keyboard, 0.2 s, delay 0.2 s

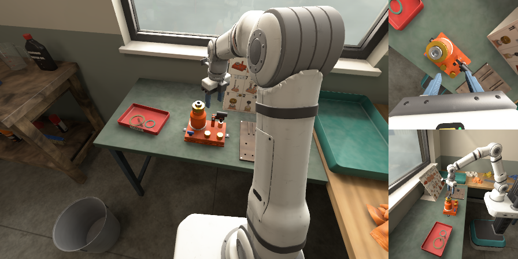R 85 484 582, 0 100 1, 79 -1 61, 58. Base. Camera 684, 0 75 66, 100 0 0

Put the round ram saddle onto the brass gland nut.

> d44 f14 s15 q19
